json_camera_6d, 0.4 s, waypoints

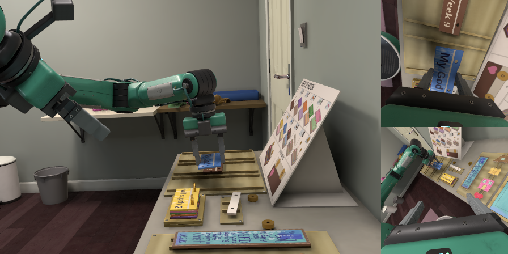R -169 -23 570, 38 44 82, 66 49 -57, 110. L 54 88 1017, 15 97 17, 99 -13 -11, 56. Camera 354, -6 -98 -18
{"right": {"position": [-0.169, -0.023, 0.570], "rotation": [0.651, -0.752, 0.103, 0.658, 0.492, -0.569], "gripper": 0.110}, "left": {"position": [0.054, 0.088, 1.017], "rotation": [0.080, -0.187, 0.979, 0.985, -0.134, -0.106], "gripper": 0.056}}

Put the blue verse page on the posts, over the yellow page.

{"right": {"position": [-0.169, -0.023, 0.569], "rotation": [0.651, -0.752, 0.102, 0.658, 0.493, -0.569], "gripper": 0.110}, "left": {"position": [0.003, 0.103, 0.913], "rotation": [0.083, -0.164, 0.983, 0.973, -0.199, -0.115], "gripper": 0.056}}
